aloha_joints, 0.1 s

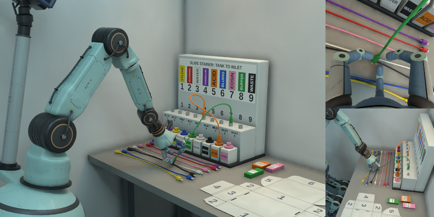R joints -5 24 119 30 -11 73, 536 34 39, 58 -3 -82, -14 -99 -7, 32, tips 0 -24 133, 20 12 133, -21 12 133. Torso joints 150. Base. Camera -595 -1218 610, 63 75 -21, 76 -65 0
[-0.096, 0.418, 2.080, 0.531, -0.193, 1.268, 0.22, 0.000, -0.024, 0.133, 0.020, 0.012, 0.133, -0.021, 0.012, 0.133, 0.150, 0.000, 0.000, 0.000]

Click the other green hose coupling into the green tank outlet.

[-0.079, 0.433, 2.055, 0.446, -0.166, 1.325, 0.21, 0.000, -0.020, 0.133, 0.018, 0.011, 0.133, -0.018, 0.010, 0.133, 0.150, 0.000, 0.000, 0.000]
